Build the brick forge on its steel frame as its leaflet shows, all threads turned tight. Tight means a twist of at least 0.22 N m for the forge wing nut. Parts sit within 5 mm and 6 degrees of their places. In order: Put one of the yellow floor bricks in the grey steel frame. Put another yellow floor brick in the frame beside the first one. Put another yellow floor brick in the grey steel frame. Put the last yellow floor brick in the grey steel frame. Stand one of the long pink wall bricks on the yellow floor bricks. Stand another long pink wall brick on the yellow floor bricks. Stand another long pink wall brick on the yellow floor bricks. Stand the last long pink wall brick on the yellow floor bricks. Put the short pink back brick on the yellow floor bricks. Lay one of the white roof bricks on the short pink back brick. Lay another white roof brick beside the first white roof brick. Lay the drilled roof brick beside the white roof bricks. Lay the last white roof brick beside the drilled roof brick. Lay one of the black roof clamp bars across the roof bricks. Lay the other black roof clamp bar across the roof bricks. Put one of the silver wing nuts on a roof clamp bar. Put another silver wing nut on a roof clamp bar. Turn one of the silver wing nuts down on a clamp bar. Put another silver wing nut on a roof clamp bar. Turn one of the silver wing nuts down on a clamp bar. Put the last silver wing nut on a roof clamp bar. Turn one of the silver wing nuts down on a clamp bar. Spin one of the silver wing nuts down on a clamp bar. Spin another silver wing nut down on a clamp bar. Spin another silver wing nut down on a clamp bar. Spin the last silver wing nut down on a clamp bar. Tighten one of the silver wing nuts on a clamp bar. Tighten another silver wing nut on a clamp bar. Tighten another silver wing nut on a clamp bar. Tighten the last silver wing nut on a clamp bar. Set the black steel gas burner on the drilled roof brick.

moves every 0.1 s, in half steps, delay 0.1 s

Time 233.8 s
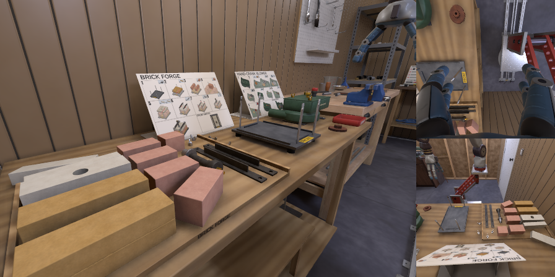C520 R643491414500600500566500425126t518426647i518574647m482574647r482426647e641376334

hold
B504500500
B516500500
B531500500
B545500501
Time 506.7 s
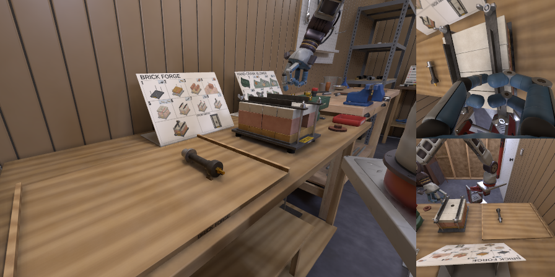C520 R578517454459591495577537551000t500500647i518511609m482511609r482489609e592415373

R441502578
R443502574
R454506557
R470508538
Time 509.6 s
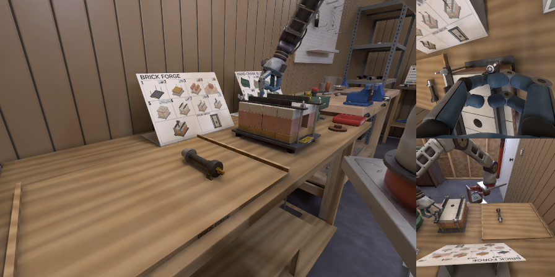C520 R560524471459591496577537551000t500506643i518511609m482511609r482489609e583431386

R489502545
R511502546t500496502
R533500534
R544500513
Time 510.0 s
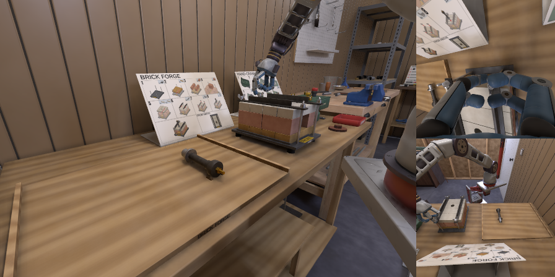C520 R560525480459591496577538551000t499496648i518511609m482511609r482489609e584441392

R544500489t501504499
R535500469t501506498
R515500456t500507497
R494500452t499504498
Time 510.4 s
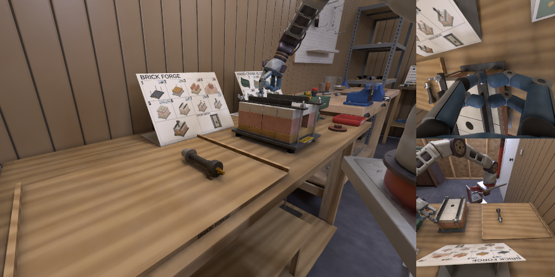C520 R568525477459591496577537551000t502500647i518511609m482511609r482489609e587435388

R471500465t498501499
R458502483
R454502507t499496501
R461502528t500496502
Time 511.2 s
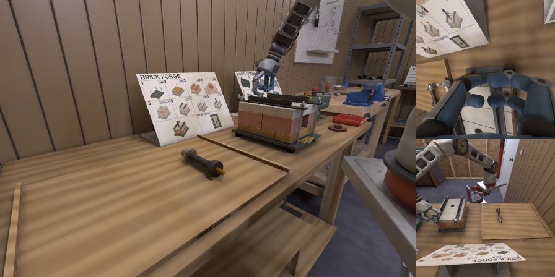C520 R559525479459591496577537551000t499498647i518511609m482511609r482489609e584440391

R547500497
R540500476
R523500459t500505498
R502502452t500504498
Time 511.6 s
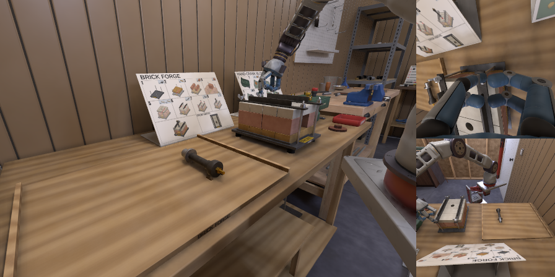C520 R567525477459591496577537551000t501499648i518511609m482511609r482489609e587436389

R478500460t499502498
R459500475
R454502499
R458502522
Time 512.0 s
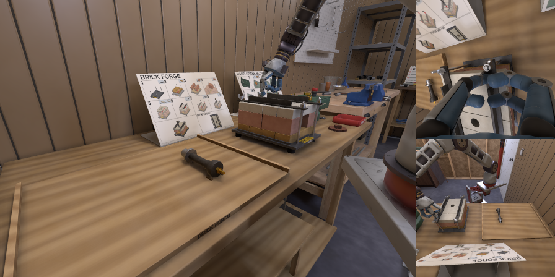C520 R562525471459591496578537551000t500504644i518511609m482511609r482489609e584431386

R476502539
R495500546
R520502542t501497501
R535500532t501498501
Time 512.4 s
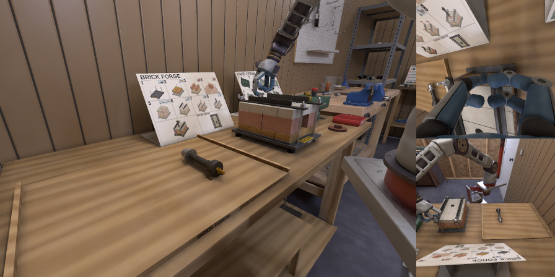C520 R558525478459591496577537551000t499499646i518511609m482511609r482489609e583440391

R530490517
R513482506t501504499
R506472501
R504470501t500505498
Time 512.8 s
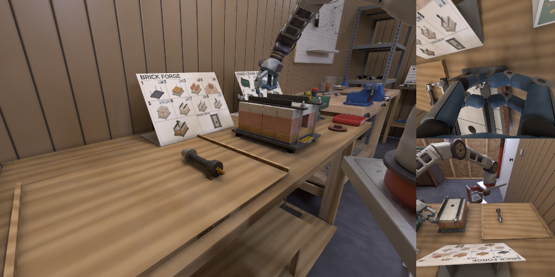C520 R563523481459591496577537551000t501496648i518511609m482511609r482489609e585441392

R500480500t499503499
R498494500
Rt499500500
hold
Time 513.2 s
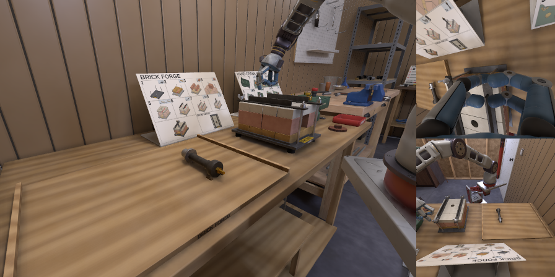C520 R563519481459591496577537551000t500500647i518511609m482511609r482489609e585440391

R498498498
R492490487
R480482472
R463488452
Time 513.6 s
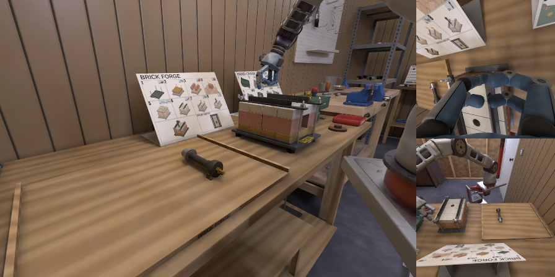C520 R561517478459591496577537551000t500500647i518511609m482511609r482489609e584436389

R450498433
R443502424
R444504422
R445504424
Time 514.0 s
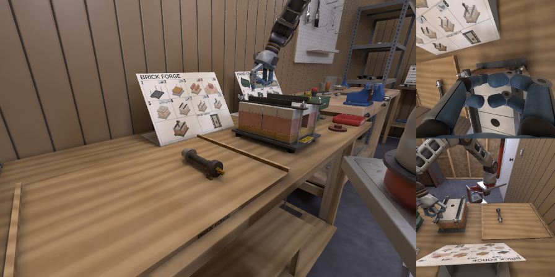C520 R549517463459591496577537551000t500500647i518511609m482511609r482489609e578421378

R449502429
R460504445
R474506463
R486506484
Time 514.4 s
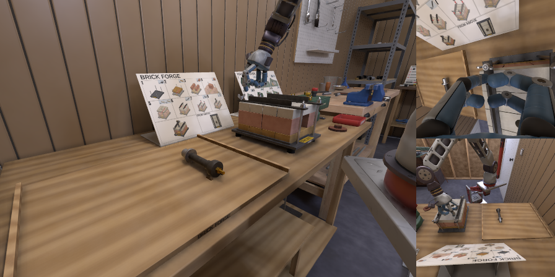C520 R540518451459591496578537551000t500500647i518511609m482511609r482489609e574413371

R497500495
hold
hold
R500512500
R502522498
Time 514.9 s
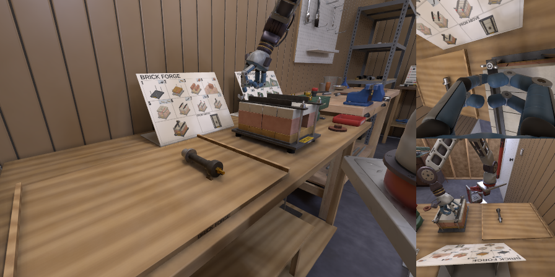C520 R540518450459591496577537551000t500500647i518511609m482511609r482489609e574413371

R502524498
R498520498
R481514495
R462506496
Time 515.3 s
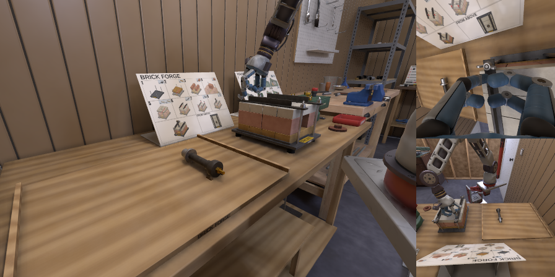C520 R540523450459591496577537551000t500500647i518511609m482511609r482489609e573414372

R459502514
R470500534
R493500543t501500500
R513500545
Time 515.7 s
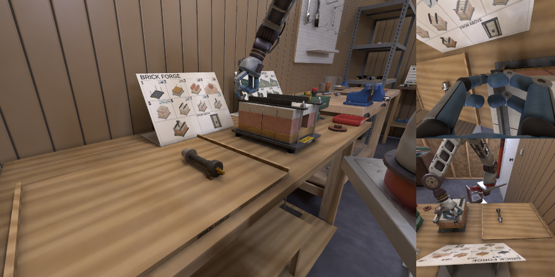C520 R532524454459591496577537551000t499499647i518511609m482511609r482489609e570419376

R533500532
R544500513t501503499
R544500489t501505499
R536502467t500505498
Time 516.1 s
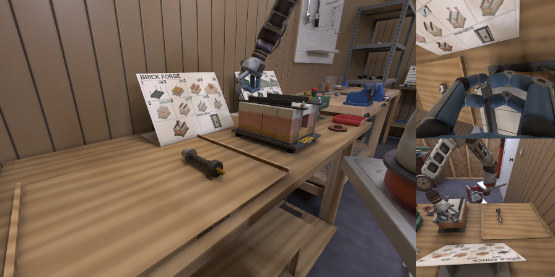C520 R539524459459591496577538551000t501497648i518511609m482511609r482489609e574420378

R515500456t499505498
R491500454
R469500465
R456500483
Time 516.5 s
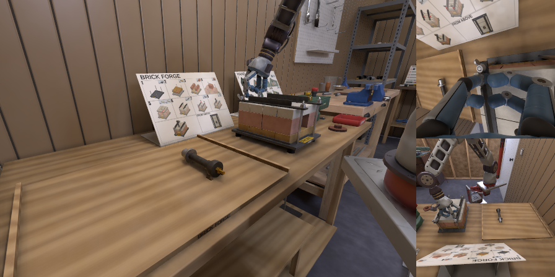C520 R541524450459591496578537551000t501505645i518511609m482511609r482489609e574414373

R454502507t499497501
R461502528t499496501
R483502542t500496502
R504500547t501498500
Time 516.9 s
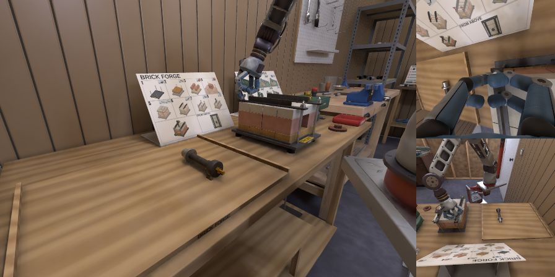C520 R532524453459591496577537551000t499502646i518511609m482511609r482489609e570418375

R528500539t501499500
R543500521t501498500
R547500497t501501500
R540500476
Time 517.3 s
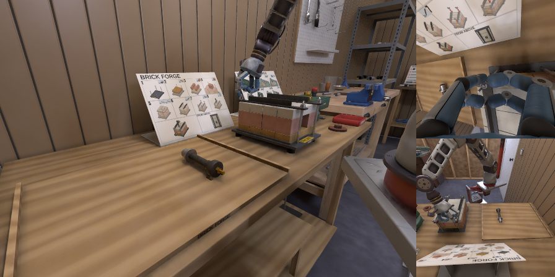C520 R539524459459591496577538551001t500494648i518511609m482511609r482489609e573421378

R523500459t500504499
R502502452t499504498
R476500460t498502499
R459500475
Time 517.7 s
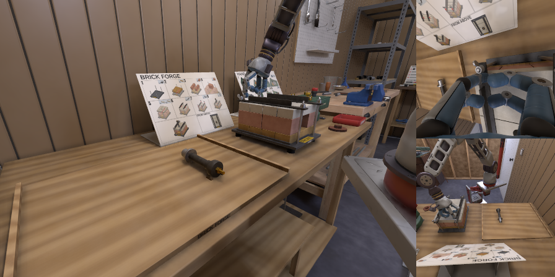C520 R542524451459591496578537551000t501502646i518511609m482511609r482489609e574415373

R454502499t499497501
R458502520t499495502
R476502539
R497500546t500497501
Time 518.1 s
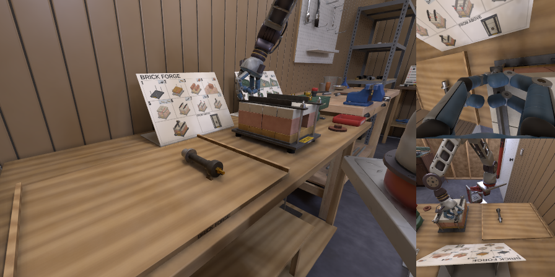C520 R533524452459591496578537551000t499501646i518511609m482511609r482489609e570418375

R520502540
R538500526t501500500
R546500505t501503499
R543500483
